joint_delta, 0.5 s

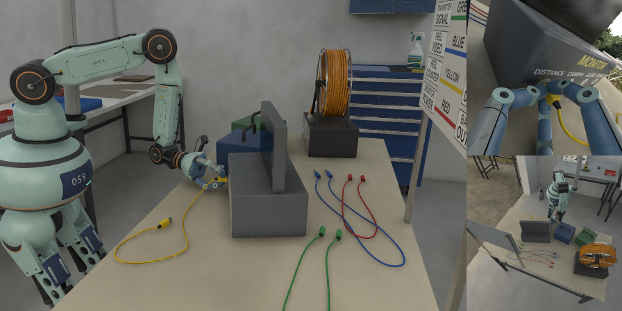R joints -26 63 119 46 -91 94, 526 78 47, 93 -34 -11, -34 -94 0, 4, tips 0 -4 143, 10 6 145, -12 8 145. Torso joints 297. Base. Camera 843 -911 493, -26 90 -34, 96 27 0

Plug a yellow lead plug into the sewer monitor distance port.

R507502487489505485517t500517488i470482475m530482477 B500500500
